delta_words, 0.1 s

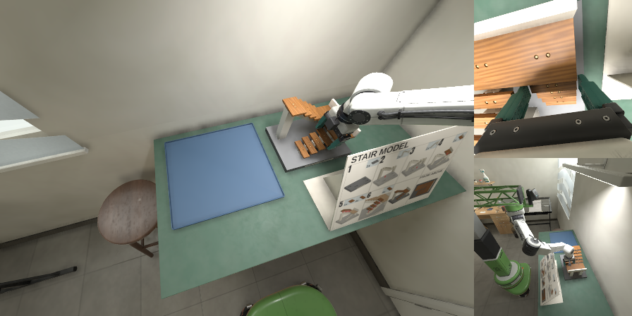R 347 511 393, -3 99 12, 28 13 -95, 88. Base. Head -17 60. Camera 616, 0 87 50, 100 0 0

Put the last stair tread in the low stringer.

R up 10 near 1
